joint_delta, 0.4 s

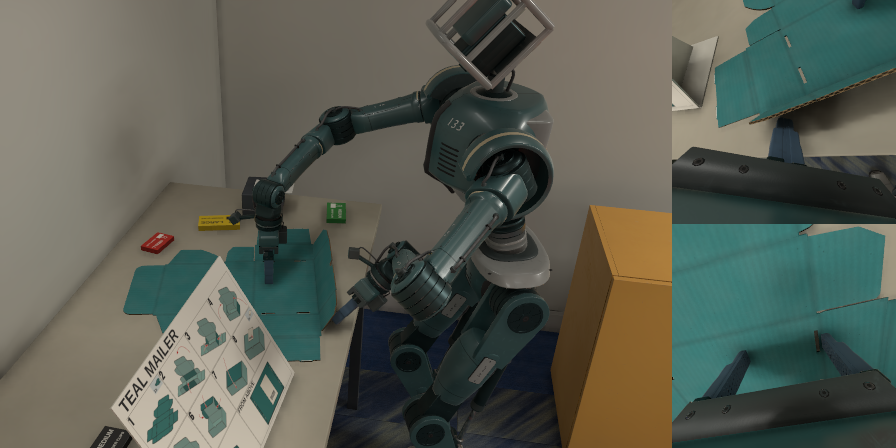R joints 73 14 -96 67 78 -74 55, 524 -62 15, 1 0 -100, 1 -100 0, 100. L joints 62 45 -116 130 1 -84 71, 366 164 22, 68 4 -73, -42 -80 -43, 0. Torso joints 425. Base. Camera 499 1432 986, -8 -87 -49, -100 8 3

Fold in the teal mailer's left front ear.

R489497493489498506495501 L524577613449643741619501 B500500500
